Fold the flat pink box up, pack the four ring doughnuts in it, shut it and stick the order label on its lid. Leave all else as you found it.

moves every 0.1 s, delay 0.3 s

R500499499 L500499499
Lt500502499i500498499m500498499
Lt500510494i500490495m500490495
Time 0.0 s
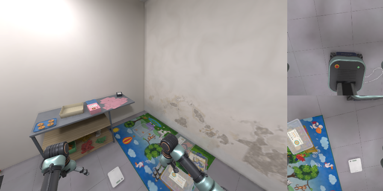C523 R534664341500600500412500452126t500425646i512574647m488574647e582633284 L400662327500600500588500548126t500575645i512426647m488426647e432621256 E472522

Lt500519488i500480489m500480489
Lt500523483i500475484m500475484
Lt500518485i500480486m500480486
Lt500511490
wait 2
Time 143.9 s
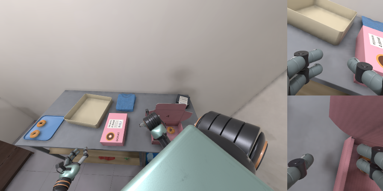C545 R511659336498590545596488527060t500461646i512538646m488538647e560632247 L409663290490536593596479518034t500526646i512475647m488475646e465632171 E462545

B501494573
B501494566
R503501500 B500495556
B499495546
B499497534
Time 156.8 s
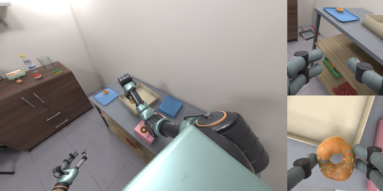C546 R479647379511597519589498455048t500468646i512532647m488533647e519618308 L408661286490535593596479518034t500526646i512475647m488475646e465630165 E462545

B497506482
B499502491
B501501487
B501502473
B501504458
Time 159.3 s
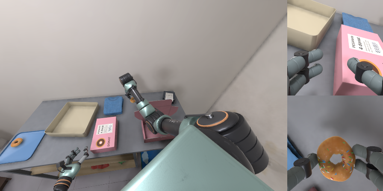C545 R480647387512597519589498455047t500468646i512531646m488533646e523616318 L409662294490535593596479518034t500526646i512475647m488475646e466632179 E462545

hold
hold
hold
R485505482499494506500 L502499500
R469509465497487513500
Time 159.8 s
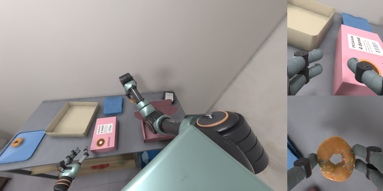C545 R480647387512597519589498455047t500468646i512531646m488533646e522616318 L409662294490535593596479518034t500526646i512475647m488475646e466632178 E462545

R463510453497484516500
R466508449497484517500
R473506445497484517500
R482503444498485517500
R496503442499486516500
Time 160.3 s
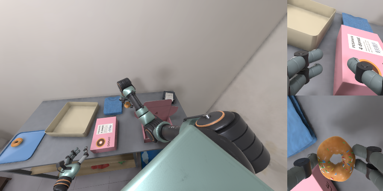C545 R467650372492598516595512471047t500468646i512531646m488533646e522621309 L409662294490535593596479518034t500526646i512475647m488475646e465632178 E462545

R511503442500488514500
R530506450502490509500
R546509460504492503500
R556514472505494497500
R561517480505495493500
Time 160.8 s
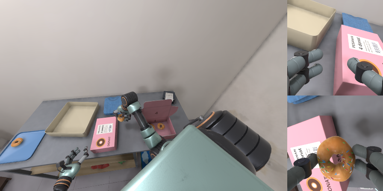C544 R463651342463593509593537494047t500468646i512531646m488533646e528632285 L409662294490535593596479518034t500526646i512475647m488475646e466632179 E462545

R561518488506496489500
R563518492506495487500
R562518497506494486500
R564518500506493484500
R564518504506492483500
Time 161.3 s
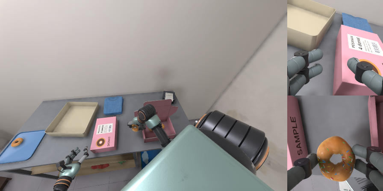C544 R491658329471595515596528507047t500468646i512531646m488533646e555635268 L409662294490535593596479518034t500526646i512475647m488475646e465632179 E462545

R559516506505491484500
R540511506503494490500
R518505504502497496500
L501501501
hold
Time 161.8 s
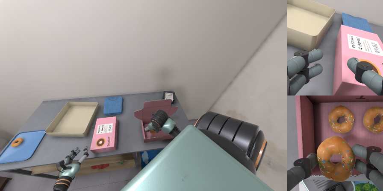C544 R521666330496597522598499522047t500469646i512531646m488533646e585627271 L408662294490535593596479518034t500526646i512475647m488475646e465632179 E462545

R503504502
R502519502
R500535502499500501500
R500541500
R500537500
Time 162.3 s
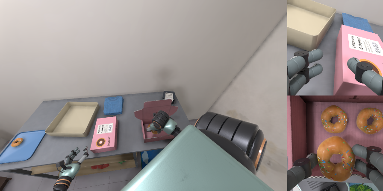C544 R522667330497597523597498523047t500469646i512531646m488533646e589625271 L408662294490535593596479518034t500526646i512475647m488475646e465632179 E462545

R501531500
R502525501
R502517501
R502511501t500504499i500497500m500498500
Rt500501500i500499500m500499500
